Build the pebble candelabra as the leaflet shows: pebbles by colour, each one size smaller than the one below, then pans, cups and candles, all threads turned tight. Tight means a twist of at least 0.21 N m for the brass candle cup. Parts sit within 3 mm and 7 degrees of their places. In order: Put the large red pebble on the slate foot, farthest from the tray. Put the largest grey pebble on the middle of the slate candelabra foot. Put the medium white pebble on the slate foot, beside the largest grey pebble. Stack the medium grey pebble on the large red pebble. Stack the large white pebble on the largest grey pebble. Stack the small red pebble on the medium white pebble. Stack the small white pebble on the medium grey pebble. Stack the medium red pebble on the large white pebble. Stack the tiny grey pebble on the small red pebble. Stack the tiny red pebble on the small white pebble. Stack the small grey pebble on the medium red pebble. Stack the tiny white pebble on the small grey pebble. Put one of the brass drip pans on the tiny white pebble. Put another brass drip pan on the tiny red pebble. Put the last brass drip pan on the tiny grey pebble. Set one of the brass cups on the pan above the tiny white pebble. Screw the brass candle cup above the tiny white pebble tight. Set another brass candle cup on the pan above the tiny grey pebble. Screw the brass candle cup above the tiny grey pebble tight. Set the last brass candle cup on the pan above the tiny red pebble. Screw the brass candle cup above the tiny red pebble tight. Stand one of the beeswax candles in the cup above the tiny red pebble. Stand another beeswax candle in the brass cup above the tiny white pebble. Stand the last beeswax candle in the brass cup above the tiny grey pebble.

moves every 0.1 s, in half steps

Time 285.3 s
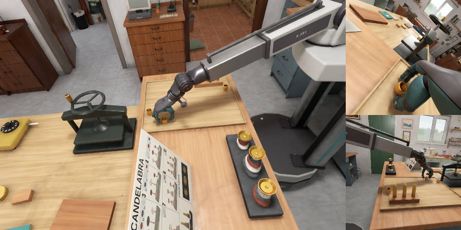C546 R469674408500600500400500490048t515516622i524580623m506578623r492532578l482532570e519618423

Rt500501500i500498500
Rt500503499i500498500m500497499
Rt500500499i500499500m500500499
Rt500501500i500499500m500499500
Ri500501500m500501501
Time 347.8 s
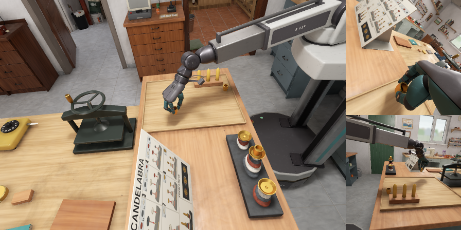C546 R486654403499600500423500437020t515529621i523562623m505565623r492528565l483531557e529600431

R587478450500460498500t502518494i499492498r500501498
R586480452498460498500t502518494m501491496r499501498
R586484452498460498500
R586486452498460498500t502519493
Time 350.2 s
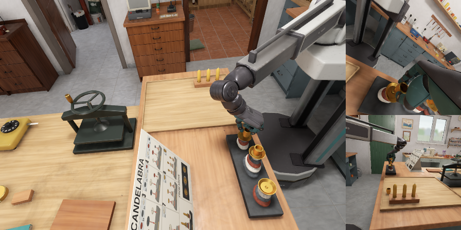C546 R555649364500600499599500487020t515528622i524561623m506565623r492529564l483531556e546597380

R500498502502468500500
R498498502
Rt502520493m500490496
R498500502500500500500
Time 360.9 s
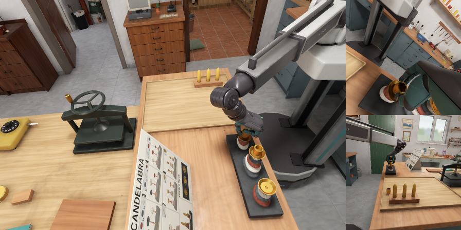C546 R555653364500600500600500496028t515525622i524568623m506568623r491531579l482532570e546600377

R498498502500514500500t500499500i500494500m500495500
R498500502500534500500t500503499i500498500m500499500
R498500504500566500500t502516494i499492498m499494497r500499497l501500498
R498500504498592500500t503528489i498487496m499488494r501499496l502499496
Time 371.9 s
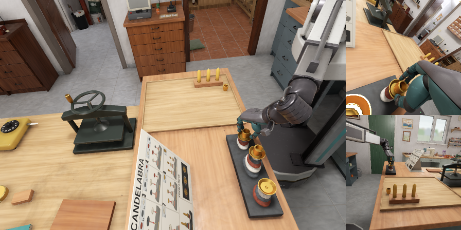C546 R555653365501600500441501581036t515522622i524573623m505573622r492529568l483531559e589600367

R498498502500396502500l500501508
R498500502498398502500r500502505l500501506
R498500504498398502500l500501502
R500498504498396500500r500501502l500501502
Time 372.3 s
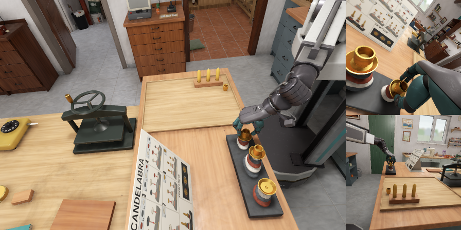C546 R555653364501600501400500509039t515521622i524575623m506574623r491531577l482532568e597599385

R500498504498396500500l500501502
R498498504496398500500l500501503
R496498504496400500500l500500502
R496498502496402500500
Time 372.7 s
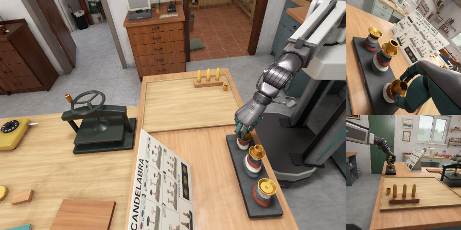C546 R555653365501600502421501438039t515521622i524575623m506574623r491532579l482532570e591599402

R496500502496400500500
R496500502498398500500
R496498502498398498500
R498498500498396496500
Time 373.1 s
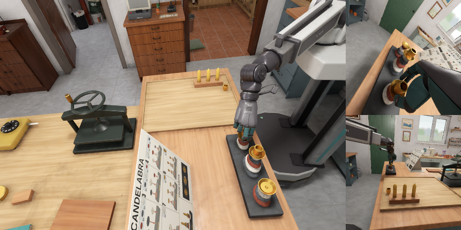C546 R555653364499600502474501403039t515521622i524575623m506574623r491532579l482532570e576599407

R498498500498396496500
R498498500498396498500
R498498502498398496500
R500498502500396496500
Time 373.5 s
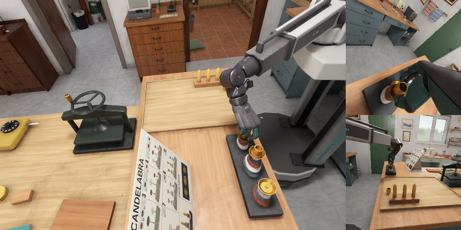C546 R555653364499600500556501417039t515521622i524575623m506574623r491532579l482532570e557600400

R500500500500396498500
R500500500502396498500
R498498502502408496500
R498498502502426496500
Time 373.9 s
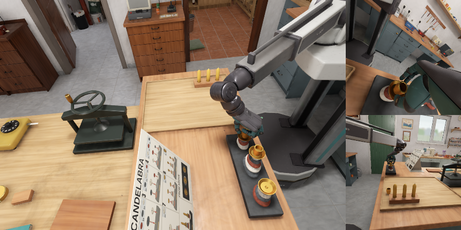C546 R555653364499600499597501476039t515521622i524575623m506574623r491532579l482532570e547600383

R498498502502454498500
R500498500502480498500
hold
hold
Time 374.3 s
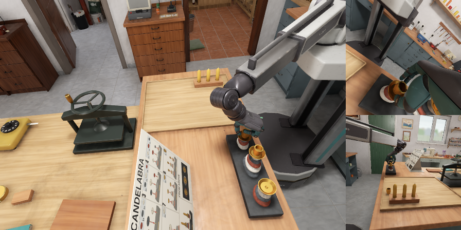C546 R555653364500600500600500497039t515521622i524575623m506574623r491532579l482532570e546600377

Ri500497500m500499500
Rt500503501i500492500m500496500
R500498502t500507501i500491500m500492500
Rt500510500i500491499
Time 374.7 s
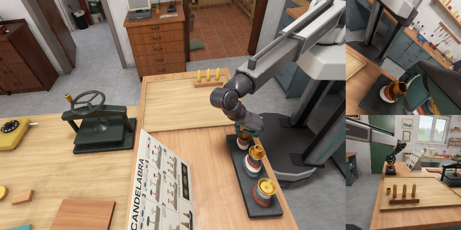C546 R555653364500600500600500496031t515523622i524568623m506570623r491532579l482532570e546600377

R500500502500502500500t500505500m500494500
R500500502500516500500t500502499i500498500m500499500
R500500502500534500500t502517494i499492498m500494497r500499497l501500499
R498500504498566500500t504531487i497484496m499487494r500499496l501499496
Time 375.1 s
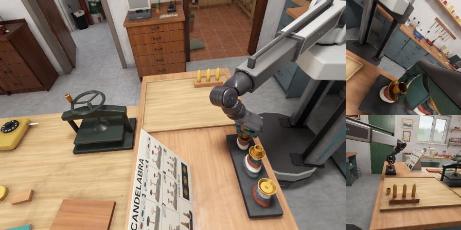C546 R555653364500600501599500484023t514526622i524563623m506564622r491532578l482532570e546600380

R498500502498592500500t506538482i497480494m499484492r500499496
R500498504500606500500t507536483m499487494r500499496l502499496
R500498504500608500500t508535484i496479493m500486494r500499496l502500496
R500498504498610500500t509532486i496482494m500488495r500499496l501500496
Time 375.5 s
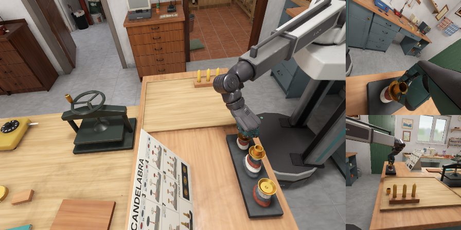C546 R555653364501600501563500423019t511528621i525562623m506562621r492530574l484531564e554600397

R500498504498608502500t509527490i496485496m500490497r500499496l501499496
R500498504498608502500t509523492i497488497m499492497r500499496l500499496
R500498504500608502500t509518495i497490498m499494498r500499496
R502500504500610502500t509513496i498492498m499496498r500499496l500500498
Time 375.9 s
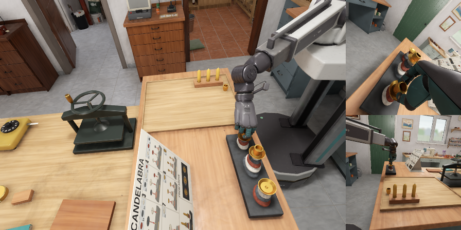C546 R554653364501600501489501401020t512528622i524563623m506563622r492529569l483530559e573599407

R502500506500608502500t508511497i498493498m500497499r500499496l500501498
R502498504498604502500r500500496
R502500504500600502500t504515495i498488497m500493497
R502500502500600502500t504522492i498484496m500490496
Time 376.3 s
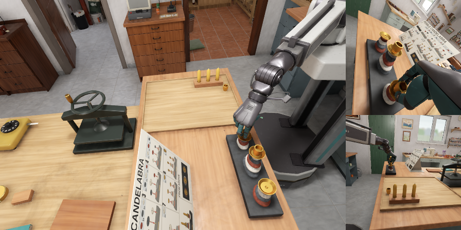C546 R554653364501600500423501436021t516528622i524564623m506564622r492528566l483531557e590599403

R502500502500602502500t504523491i497483495m500488495r500501497
R502500502502604502500t504523491i497482495
R502500502502608500500
R502500502502608500500t503524491
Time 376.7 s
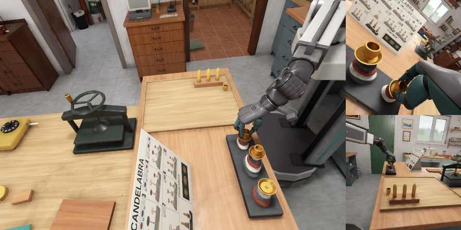C546 R555653365501600499400501507020t516529622i525564623m507564622r492529564l483531556e597599387

R502500500502608500500t503523491i496482495m499488495
R500500500502610500500t503522492i496483495
R500500500502610498500t502520493m499490496
R500500500502608498500i496484496
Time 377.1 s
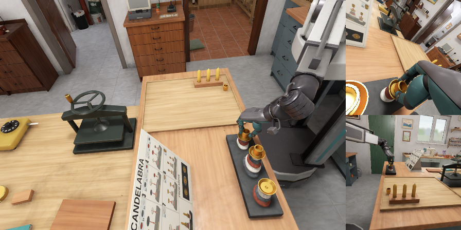C546 R555653365500600499436501577020t516529622i525564623m506563622r492529564l483531556e590600367

R500500500502608498500t502520493
R500500500502588498500
R500500500502560496500t502520493i498486496m500492496
R500498502500532498500t502519494i498487497m500492497
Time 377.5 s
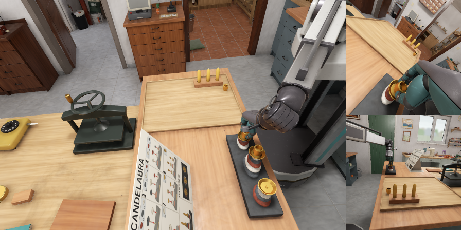C546 R555653365500600500493500600020t516528622i524563623m506563622r492529564l483531556e575600357

R500498500500512498500t502518494
Rm500493497
Rm500492497
Rt502516495i498488497m500493497
Rt501508498i499495499m500497499r500500499
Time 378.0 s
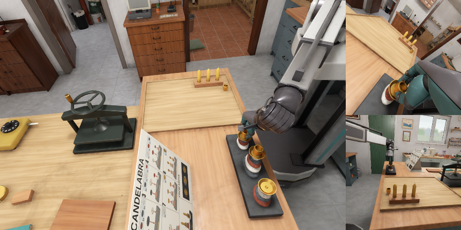C546 R555653365500600500498500600020t515528622i525563623m506563622r492529564l483531556e574600357

R500500500500496500500t500499500i500501500m499500500r500499500l501500500
R500500502500492500500m500501500r499500500l499500500
R500500502500488500500t500499500r500500499l499500500
R500500502500474500500t500499500i499500500m500501500l500500501
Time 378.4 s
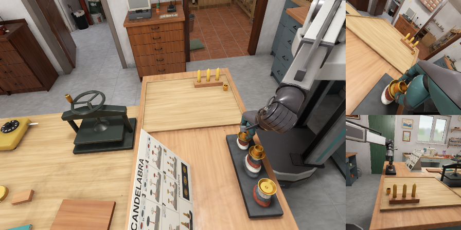C546 R555653365500600500491500600024t516526622i525565623m506565622r492529564l482531556e575600357

R500500502500456500500t500498500i500502500m500502500l501500500
R498500502500432500500t500495500i499506500m500506500r500500502l501500502
R498500502500410500500t500494499i499513499m500509500r499501507l500501505
R500498502498400500500t500497500i499509499r499501506l500501507
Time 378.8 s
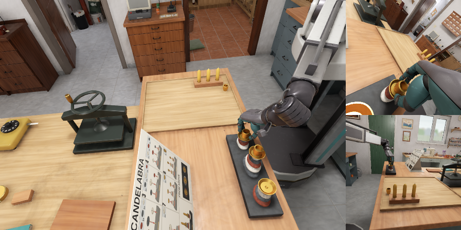C546 R555654364501600500441500581038t516521622i524575623m506572622r492529569l482531560e586600363

R500498504498396502500i500503500m500503501l500501510
R498498504500396502500i500498500r500501503l500500506
R498498504500398502500r500501503l500501504
R498498502498396502500r500501503
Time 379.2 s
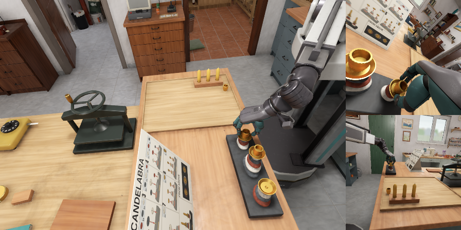C546 R555654364501600501402501519038t515521622i524575623m506574623r492531574l482532566e596599380

R498498502496396502500i500499500r500501503l500501502
R498498504496396500500l500501502
R498498504498398500500r500500502
R496498504498400502500
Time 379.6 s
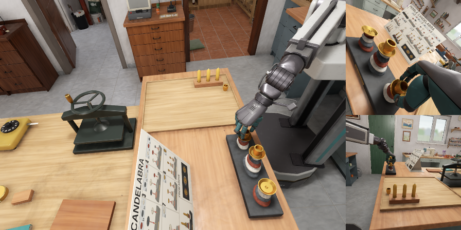C546 R555654364501600501411502454038t516521622i524574623m506574623r492531577l482533568e594599398

R496498504496400502500l500500501
R496498502496400500500l500500502
R496500502498398500500
R496500502498396498500
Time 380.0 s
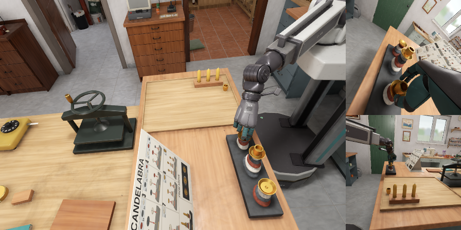C546 R555654364499600501474501403038t515521622i524574623m506574623r492531578l482533570e580599407

R498498502498396498500
R498498500498396498500
R498498500498396498500
R498498500500396496500
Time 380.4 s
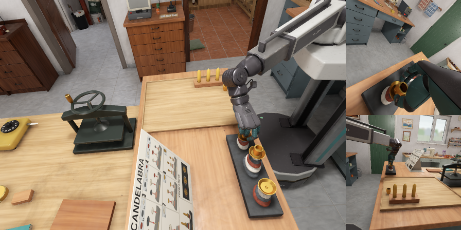C546 R555654364499600500548501412038t516521622i524574623m506574623r492531578l482533570e562600402

R498498502500396498500
R498500502500396498500
R500500502502396498500
R498498502502408498500
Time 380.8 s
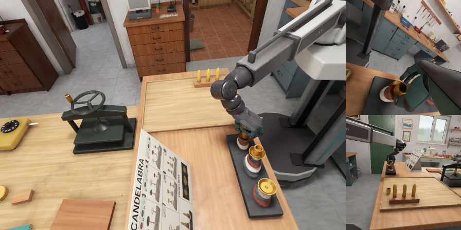C546 R555654364499600499595501469038t515521622i524574623m506574623r492531578l482533570e548600387

R498498500502428498500
R498498502502454498500
R500498502502478498500
hold
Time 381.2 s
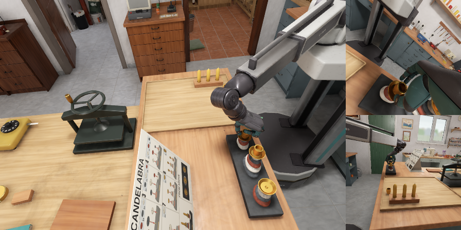C546 R555653364500600500600500497038t515521622i524574623m506574623r492531578l482533570e546600378

hold
Rt499501500m500499500
Rt499504500i500496500m500495500
Rt500508500i500493500m500492500
Rt500510500i500490500m500494500
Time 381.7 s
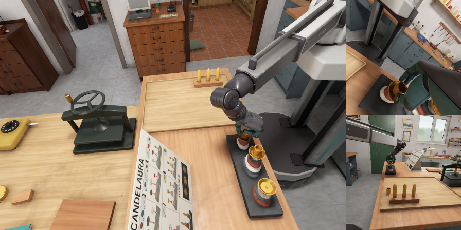C546 R555653364500600500600500496029t515524623i524569623m506568623r492531578l482533570e546600377

Rt500500499i500495500m500494500
Rt500503499i500497500m500499500
Rt501514496i499495499m500494498r500500498l501499499
Rt503527491i498489497m500489495r500499496l501499497
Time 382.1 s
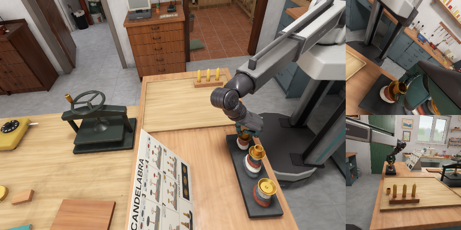C546 R555653364500600500600500496022t515526622i523564623m506563622r492531577l482532569e546600377

Rt505538482i498482494m499483492l502499496
Ri498483494m499486493r500499496l502499496
Rt505536483m499486493r500499496l502500496
R502498502500510500500t505534485i497484495m500487494r500499496l501499496
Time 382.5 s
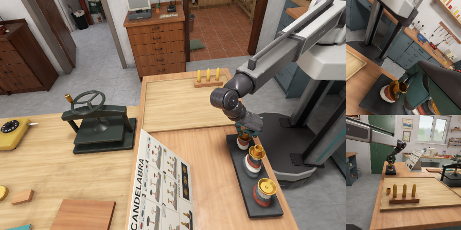C546 R555654364500600500600500496019t514528622i524563622m505561622r492530572l483531564e546600377

R502498502498526500500t504532486i497485495r500499496l501499496
R500498502498552500500t504529488i497486496m500489495r500499496l500499496
R500500502500582500500t504525490i498489497m500491496r500499496
R500500502500602500500t503522492i499491498m500493497r500499496l500500498
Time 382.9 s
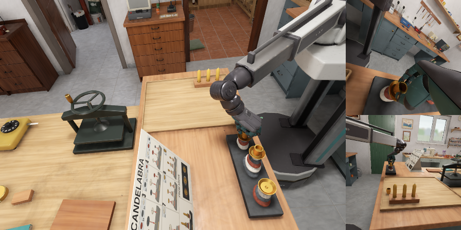C546 R555654364500600501592501461020t514527622i523563623m506562622r492529568l483530559e548600387

R500498504498608500500t503519494i499491498m500494498r500500496l501501498
R500498504498610500500r500500496
R500500504498610500500t504520494m500492497
R500500504498608500500r500500497
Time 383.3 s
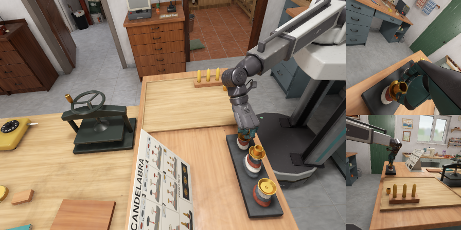C546 R555654364500600501526501404021t513528622i524564623m506563622r492528565l484531557e561600402

R500500504498608500500t505521492i498490497m500491496
R502500504498608502500
R502498504500610502500
R502498504500608502500t506522492i498487497m499488496
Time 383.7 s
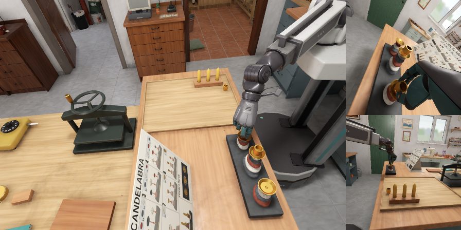C546 R554654364501600501458501409020t513529622i524565623m506564622r492528564l484531557e581599407

R502498502500602502500t506525490i497484496m499486494
R504498502500600502500t506526490m500485494
R502500502500600502500t505524490m500486494
R502500502500604502500t504522492m500487495
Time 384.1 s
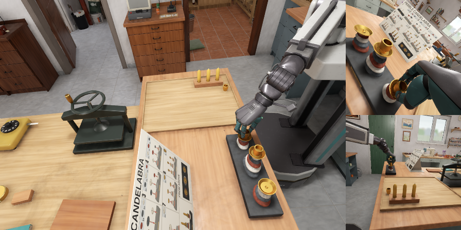C546 R554654365501600500408501461020t515530622i523566623m506564623r492528564l484531557e594599398

R502500500500608502500t503521492i498485496m499488495
R502500500502610500500t502520493
R500500500502610500500t502519493i498486496m500489496
R500500500502608500500
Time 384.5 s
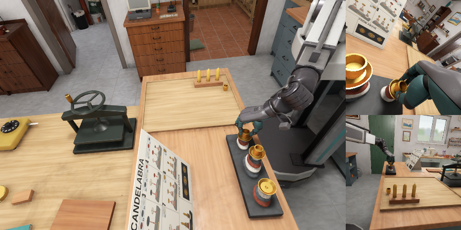C546 R555654365500600499412500547020t516529622i523565623m506563622r492528564l484531557e596600379

R500500500502608500500t502519493m500490496
R500500500502608498500
R500500500500608498500t502521492i498486496m500489495
R498500500500600498500
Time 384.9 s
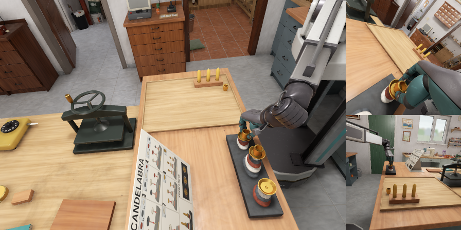C546 R555654365499600499471501596020t516529622i523565623m506563622r492528564l484531557e583600361

R498498500502572498500t502523491i498485496m500489495
R498498500502544498500t502524491m500488495
R498498502500520498500i498484496
hold
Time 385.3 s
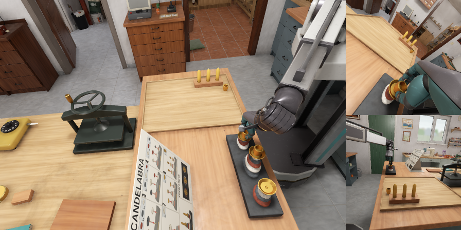C546 R555654364500600500498500600020t515529622i524565623m507563622r492528564l484531557e574600357

hold
Rt502522491i498486496m499489495
Rt502521492
Ri498487497m499490496
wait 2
R498498502500498500500t501513496i499492498m500494498r500500499
